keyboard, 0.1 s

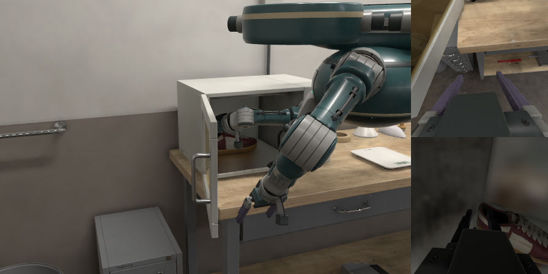R -6 389 1436, -59 41 70, 77 0 64, 35. L 128 504 978, -21 78 60, 94 0 33, 80. Camera 1400, 0 27 96, 100 1 0

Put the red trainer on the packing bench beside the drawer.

-
